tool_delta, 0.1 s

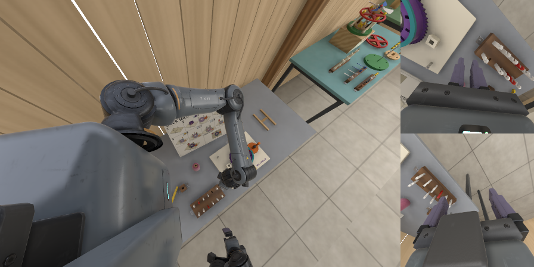R 126 734 -234, 0 100 0, 17 0 -98, 94. L 135 816 39, 1 100 0, -47 1 -88, 17. Base. Head 80 68. Camera 954, 0 93 37, 100 0 0

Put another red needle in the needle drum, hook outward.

R500501500 L490536499499499517500 B500500500 E500500
